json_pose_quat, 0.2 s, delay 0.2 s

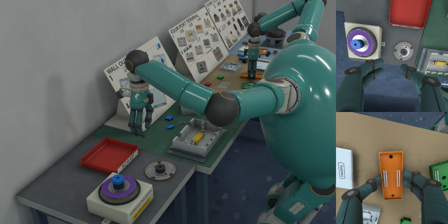R 313 -458 17, 0 1 -100, -17 98 1, 44, tips 0 -31 146, 12 30 147, -12 30 147. L 427 477 222, 0 0 -100, 0 -100 0, 36, tips 0 27 146, 12 -26 147, -12 -26 147. Base. Camera -175 1494 955, 39 -78 -50, -91 -42 -5
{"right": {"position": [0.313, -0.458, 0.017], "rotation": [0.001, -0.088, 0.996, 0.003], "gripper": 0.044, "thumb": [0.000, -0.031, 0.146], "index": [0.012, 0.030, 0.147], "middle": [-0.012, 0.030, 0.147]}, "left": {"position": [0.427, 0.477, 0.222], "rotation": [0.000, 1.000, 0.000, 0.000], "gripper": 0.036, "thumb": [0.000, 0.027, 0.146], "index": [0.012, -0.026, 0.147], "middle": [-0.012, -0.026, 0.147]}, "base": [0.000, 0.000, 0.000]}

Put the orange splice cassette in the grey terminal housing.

{"right": {"position": [0.313, -0.459, 0.022], "gripper": 0.027, "thumb": [0.000, -0.020, 0.143], "index": [0.012, 0.023, 0.145], "middle": [-0.012, 0.022, 0.145]}}
